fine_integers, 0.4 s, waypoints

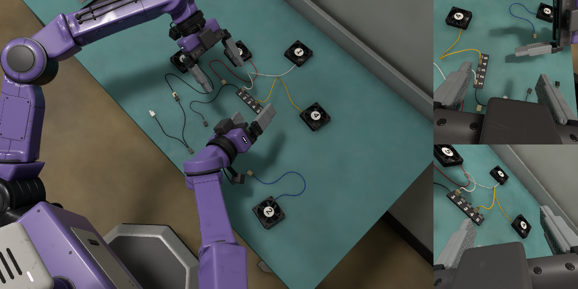R 592 36 117, 92 19 -34, 39 -55 74, 94. L 603 154 146, -1 -77 -64, -100 1 0, 94. Camera 299 -161 921, 21 24 -95, 73 -68 -1
59190,3580,11727,19447,12084,15014,9400,60330,15446,14575,16898,-17050,7964,9363

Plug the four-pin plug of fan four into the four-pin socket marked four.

done
